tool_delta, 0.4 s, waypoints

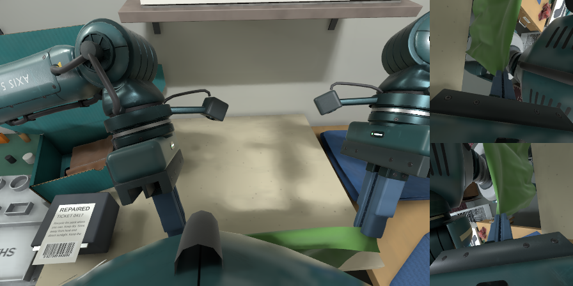R 188 254 97, -20 75 -63, -4 64 77, 2. L -41 258 84, 27 75 -60, 5 -64 -77, 2. Base. Head -3 48. Camera 500, 0 74 67, 100 0 0

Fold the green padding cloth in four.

R493495525507500501501 L494506524493499498499
